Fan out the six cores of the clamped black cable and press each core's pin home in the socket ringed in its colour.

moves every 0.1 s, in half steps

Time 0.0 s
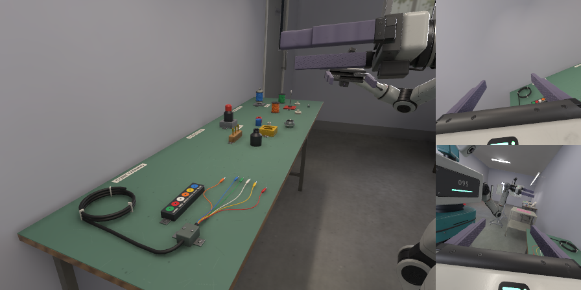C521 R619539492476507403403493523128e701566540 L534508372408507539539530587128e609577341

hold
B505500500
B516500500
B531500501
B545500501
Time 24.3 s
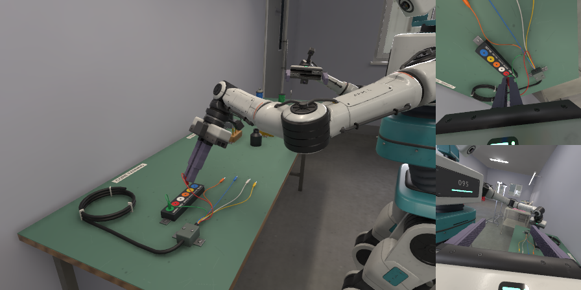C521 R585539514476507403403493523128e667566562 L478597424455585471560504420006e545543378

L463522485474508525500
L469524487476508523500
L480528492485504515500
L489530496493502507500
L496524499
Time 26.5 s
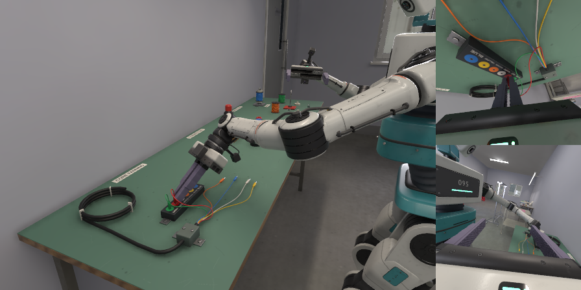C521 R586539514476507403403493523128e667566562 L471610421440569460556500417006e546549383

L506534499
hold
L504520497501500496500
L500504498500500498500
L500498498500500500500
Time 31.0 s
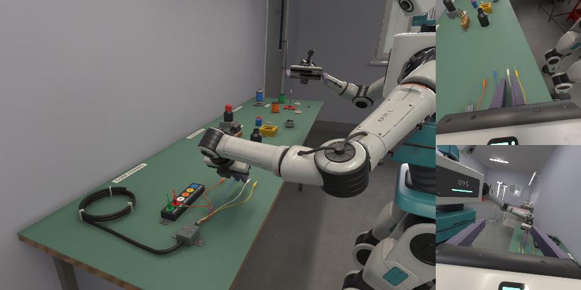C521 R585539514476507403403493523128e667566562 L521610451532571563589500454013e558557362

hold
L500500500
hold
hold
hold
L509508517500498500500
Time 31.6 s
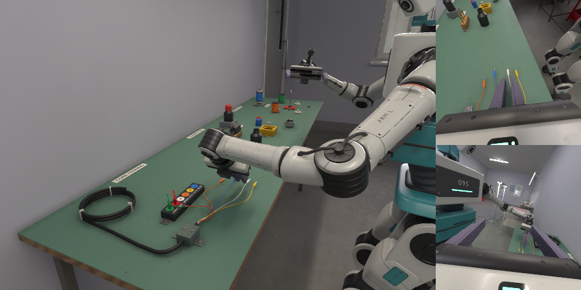C521 R585539514476507403403493523128e667566562 L521610451532571563589500454013e559557362

L519516535
L522522541
L519524535
L513524526
L507520517
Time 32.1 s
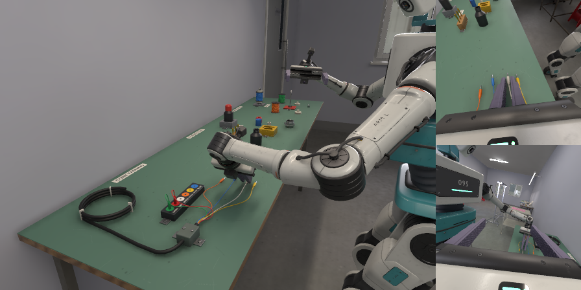C521 R585539514476507403403493523128e667566562 L526616460532571563589500455013e559561366

L504512509
L503506506
L502504502
hold
hold
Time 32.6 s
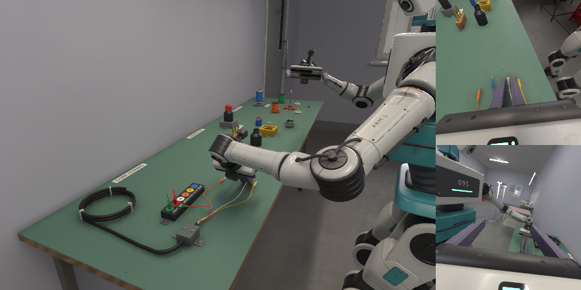C521 R585539514476507403403493523128e667566562 L527617461531571563589501455012e559562366

L500502500500500498487
hold
hold
hold
hold
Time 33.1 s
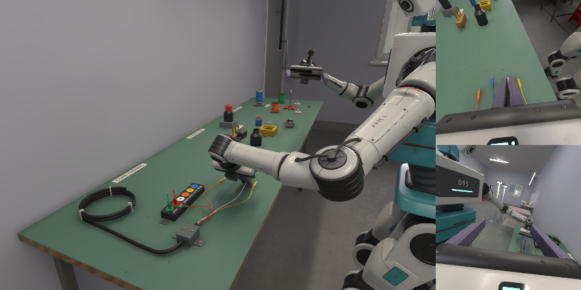C521 R585539514476507403403493523128e667566562 L526617461532570563589500455007e559562367

hold
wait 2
L499490496496500503500
L497476493491502508500
L488462490483506515500
L481458487475508521500
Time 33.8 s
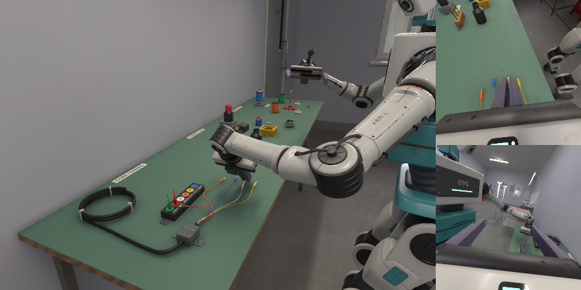C521 R585539514476507403403493523128e667566562 L526613460528577558588502453006e557559366

L474460482472510524500
L470464479472510524500
L463466476474510523500
L460468473472510524500
L456470472472510524500
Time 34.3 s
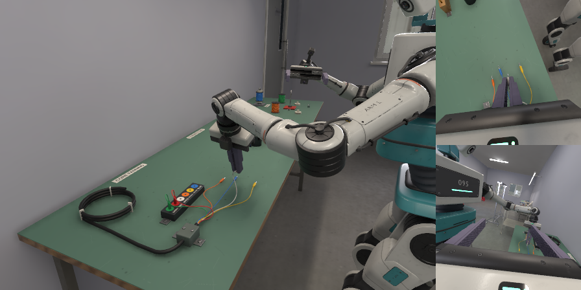C521 R585539514476507403403493523128e667566562 L516603454513593533582509444006e551550371

L451472468472510524500
L449478467472508524500
L447480467472508524500
L445482466472510526500
L444486464472510526500
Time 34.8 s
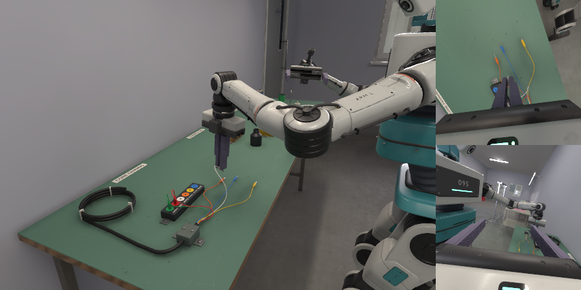C521 R585539514476507403403493523128e667566562 L504597446495599510576510435006e546544377

L445490466472510524500
L445494468472510524500
L447498467472508526500
L449500467474508525500
L452504470474510525500
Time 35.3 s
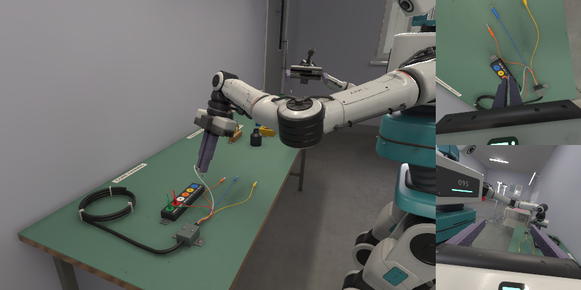C521 R585539514476507403403493523128e667566562 L489595437471595485567509426006e544541382

L456508472472510524500
L461512475472510524500
L463516478472510526500
L470522481472510526500
L477526484476508523500
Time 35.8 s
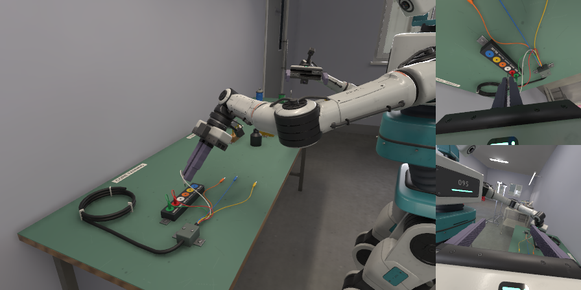C521 R585539514476507403403493523128e667566562 L476599429446577465557502418006e544543385

L484528489484506513500e500504508
L491528494493502505500e499500506
L495522497
L500518500
L502512500
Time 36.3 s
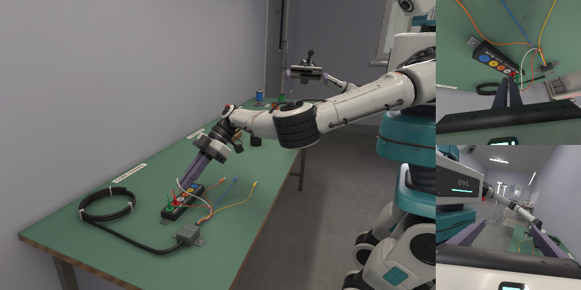C521 R585539514476507403403493523128e667566562 L474605428441570460555500417006e544545387

L500510500
L500508500
L500508500
L500508500
L500506500
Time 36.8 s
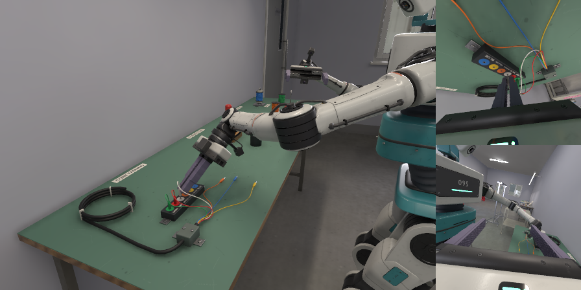C521 R585539514476507403403493523128e667566562 L474608427441570460555500417006e544546387

hold
L500504500
hold
hold
L502510500
L502516500502500498500
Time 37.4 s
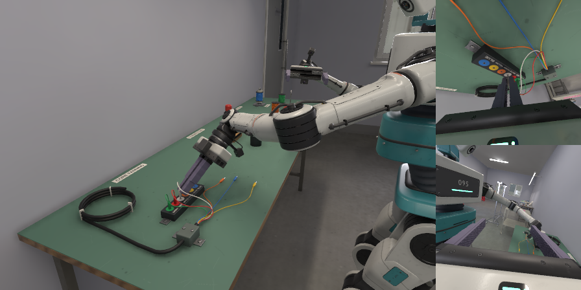C521 R585539514476507403403493523128e667566562 L474608428440570460555500417006e544546387

L502522500501500496500
L502526498
L504526497501502494500
L504530499
L506530499
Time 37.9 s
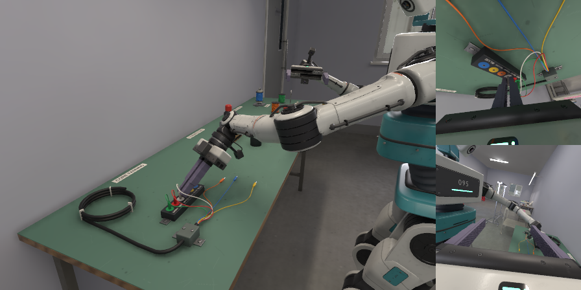C521 R586539514476507403403493523128e667566562 L474610427440570460555500417006e544547388

L506528499
L502516498501500496500
L502504498502500498500
L500500498
L500496498500498500500
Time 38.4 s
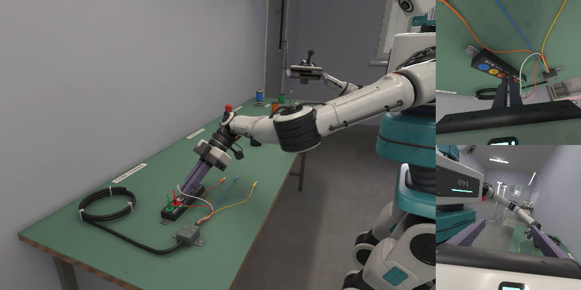C521 R585539514476507403403493523128e667566562 L474611428441571461555500416006e544547387

hold
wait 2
L500496500498500500510
L500496500498500500506
hold
hold
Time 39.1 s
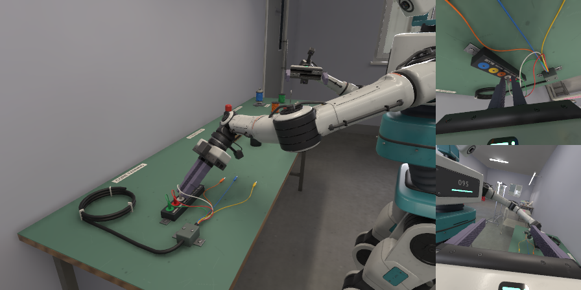C521 R585539514476507403403493523128e667566562 L474610427441570460555500417016e544547387

L507492505502500500500
L514476512504500497500
L521466516510496490500
L522468518521492482500
L522472518526492477500
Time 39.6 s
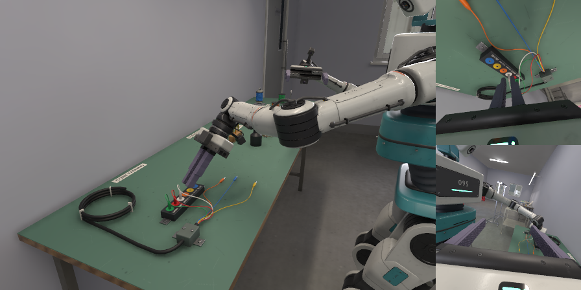C521 R585539514476507403403493523128e667566562 L478603431449580467559504419012e544543386

L522478520526492475500
L522482522526492475500
L522486520528490476500
L522490520528490476500
L521494523528492474500
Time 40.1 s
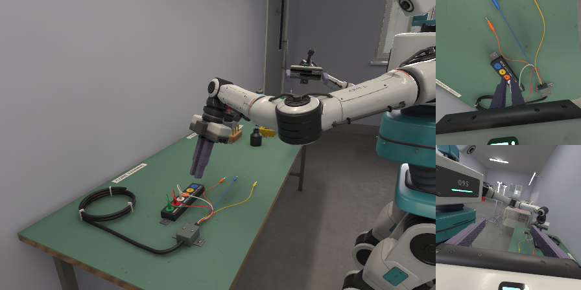C521 R585539514476507403403493523128e667566562 L484599436470594484566509425012e543540383

L521496523528492474500
L521498523526492477500
L521502523526492477500
L521506523528492474500
L518508521528490474500
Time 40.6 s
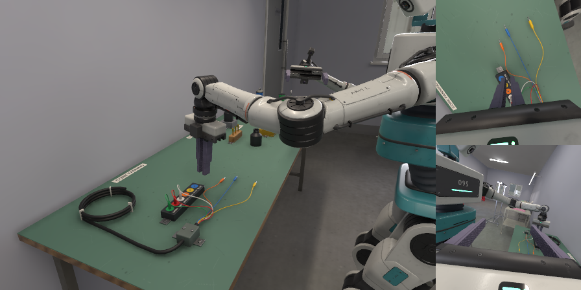C521 R585539514476507403403493523128e667566562 L490599443496599511574510434012e544541381

L518508521526490477500
L518510521526492477500
L516512519528492476500
L514516520528492476500
L514516520526492475500
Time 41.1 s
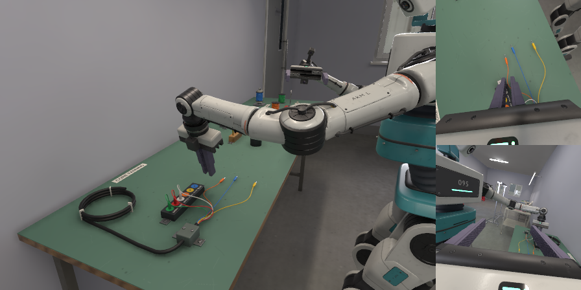C521 R585539514476507403403493523128e667566562 L494602448514593534581508442012e545545381

L514518518526492475500
L512520518528492476500
L509520515528490476500
L509520515526490477500
L508520513521492482500
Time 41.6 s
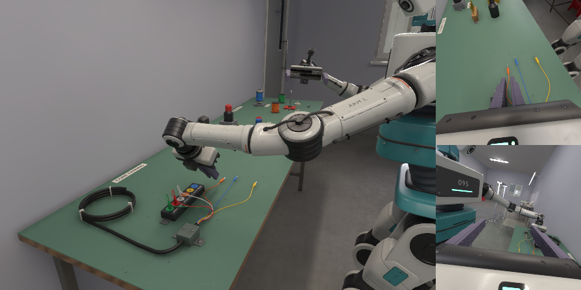C521 R585539514476507403403493523128e667566562 L498608453532574559587502451012e546550385

L506518509514496487500
L503512506
L501504504502500500500
hold
hold
hold
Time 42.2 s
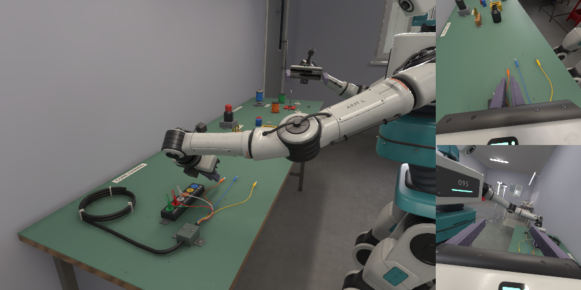C521 R585539514476507403403493523128e667566562 L498610454534570563588500452012e546552389

hold
L509506517
L518516533
L521522539500498498500
L519524535
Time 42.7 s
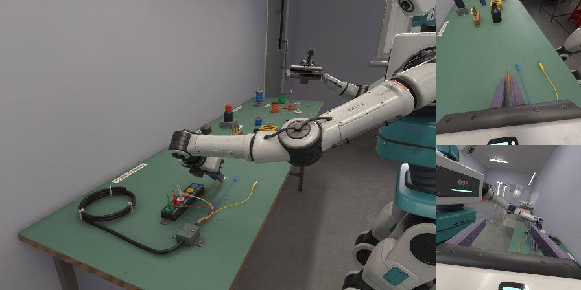C521 R585539514476507403403493523128e667566562 L502614461534570563588500453012e547555389

L513522528
L509520517
L506512509
L503506506
L500502502
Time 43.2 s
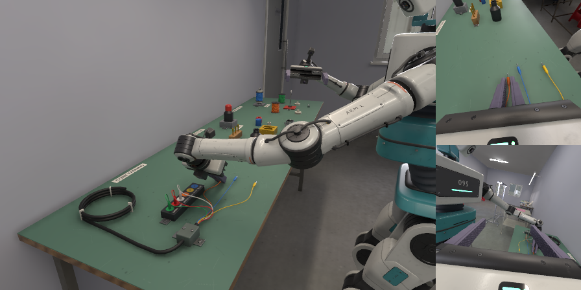C521 R585539514476507403403493523128e667566562 L504617464534570563588500453012e548557390

hold
hold
L500502500500500500487
hold
hold
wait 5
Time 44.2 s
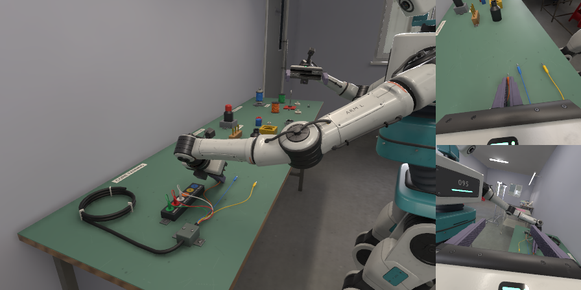C521 R585539514476507403403493523128e667566562 L504617464534570563588500453006e548557391

L502490502
L503476507
L505464517
L506460523
L506462521
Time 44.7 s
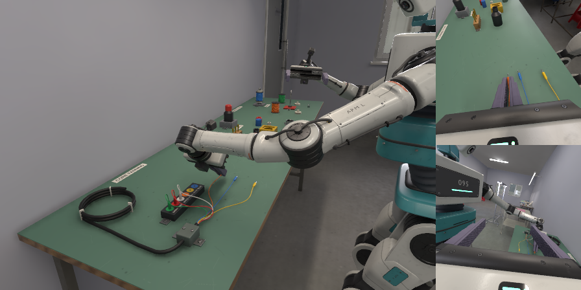C521 R585539514476507403403493523128e667566562 L505611467534570563588500453006e548556389

L505466513
L501472504496502503500
L497476496491502508500
L494478489485506515500
L491478483478508522500
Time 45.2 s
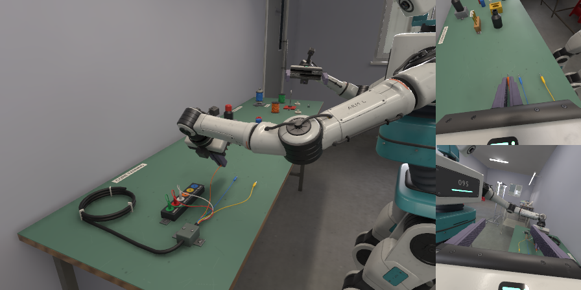C521 R585539514476507403403493523128e667566562 L505603468530576558587502451006e546552387

L486476482474510525500
L484478479472510524500
L481480473472510524500
L478482471472510526500
L476482468474510525500
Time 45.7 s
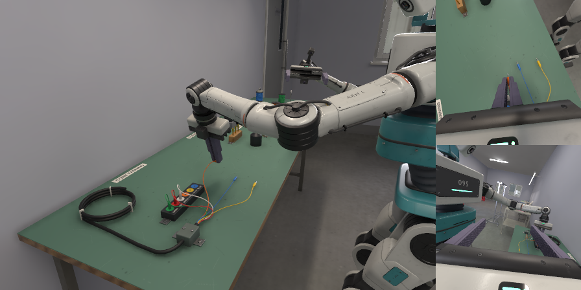C521 R585539514476507403403493523128e667566562 L501598462516592536582508443006e544544386

L474484468474510523500
L473488466472510524500
L471490465472510526500
L471492463474510525500
L471494463474510523500
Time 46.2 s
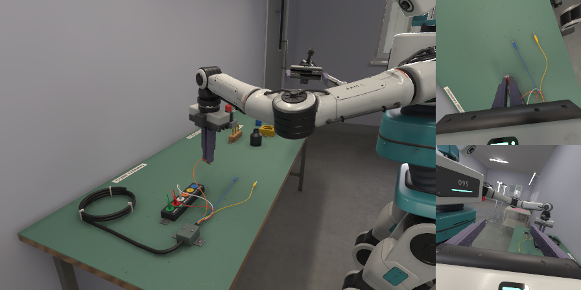C521 R585539514476507403403493523128e667566562 L493594453495599511573511433006e542538387

L471498465472508524500
L471500467472508526500
L471502467474510525500
L471504465474510525500
L474508468472510526500e502508500
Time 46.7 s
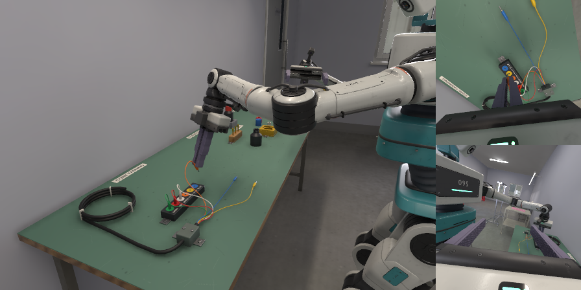C521 R585539514476507403403493523128e667566562 L484594442469594486563509423006e542537387

L476512472472510526500e501514506
L479516475474510523500
L479520475474508523500
L482524479472508526500
L487526484474510523500
